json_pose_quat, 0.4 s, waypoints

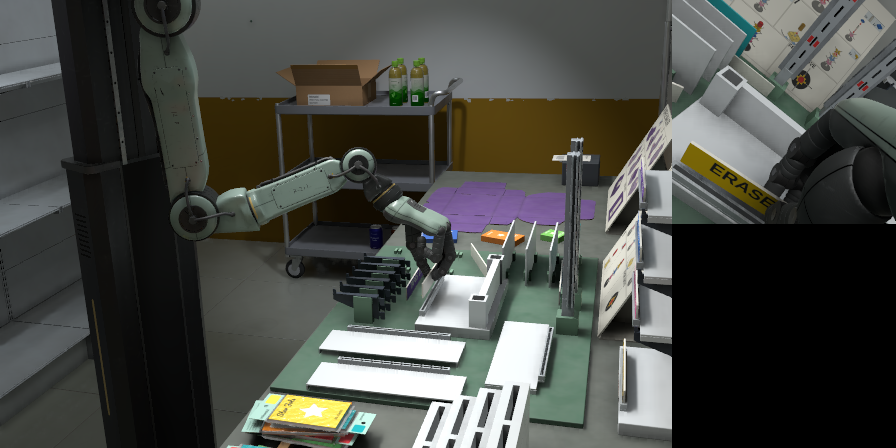R 442 327 91, 10 1 -100, 90 43 9, 0, tips 19 47 148, 31 65 150, 7 65 149, -13 51 68. Base. Camera 1441 -954 705, -67 68 -30, 72 69 -5
{"arm": {"position": [0.442, 0.327, 0.091], "rotation": [0.039, 0.532, 0.846, 0.028], "gripper": 0.000, "thumb": [0.019, 0.047, 0.148], "index": [0.031, 0.065, 0.150], "middle": [0.007, 0.065, 0.149], "ring": [-0.013, 0.051, 0.068]}, "base": [0.000, 0.000, 0.000]}

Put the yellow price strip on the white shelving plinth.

{"arm": {"position": [0.442, 0.327, 0.085], "rotation": [0.039, 0.531, 0.846, 0.029], "thumb": [0.020, 0.058, 0.145], "index": [0.030, 0.060, 0.148], "middle": [0.007, 0.061, 0.147]}}
